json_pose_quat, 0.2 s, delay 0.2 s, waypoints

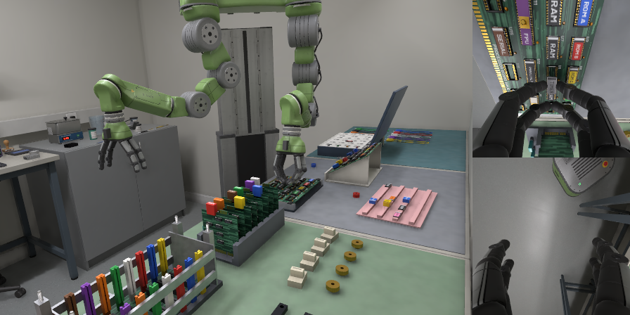R 228 -519 140, 0 0 -100, 57 82 0, 126, tips 18 -74 147, 18 74 147, -18 74 147, -18 -74 147. L 364 15 59, 15 -15 -98, 72 70 0, 12, tips 18 14 146, 18 -14 147, -18 -7 145, -18 9 145. Base. Camera 1348 -353 425, -95 19 -26, 21 98 -6
{"right": {"position": [0.228, -0.519, 0.140], "rotation": [0.002, -0.300, -0.954, -0.001], "gripper": 0.126, "thumb": [0.018, -0.074, 0.147], "index": [0.018, 0.074, 0.147], "middle": [-0.018, 0.074, 0.147], "ring": [-0.018, -0.074, 0.147]}, "left": {"position": [0.364, 0.015, 0.059], "rotation": [0.098, 0.388, 0.916, -0.042], "gripper": 0.012, "thumb": [0.018, 0.014, 0.146], "index": [0.018, -0.014, 0.147], "middle": [-0.018, -0.007, 0.145], "ring": [-0.018, 0.009, 0.145]}, "base": [0.000, 0.000, 0.000]}

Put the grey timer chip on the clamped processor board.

{"right": {"position": [0.227, -0.519, 0.140], "rotation": [0.002, -0.297, -0.955, -0.003]}, "left": {"position": [0.360, 0.018, 0.055], "rotation": [0.095, 0.385, 0.917, -0.041], "gripper": 0.000, "thumb": [0.018, 0.011, 0.145], "index": [0.018, -0.008, 0.145], "ring": [-0.018, 0.008, 0.145]}}
